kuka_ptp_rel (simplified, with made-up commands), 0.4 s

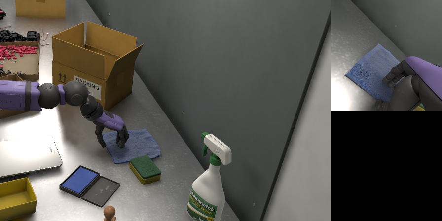R joints 10 14 81 -2 -55 -6, 573 -77 27, 4 -7 -100, 100 -4 4, 34, tips 14 23 122, 21 72 123, 4 72 123, -12 73 120, -28 75 108. Torso joints 297. Camera 162 -1184 908, 40 75 -53, 91 -40 13

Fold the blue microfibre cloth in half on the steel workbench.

PTP_REL {A1 -0.05, A2 0.05, A3 -1.86, A4 0.16, A5 1.81, A6 -0.14}
GRIP(34.6)
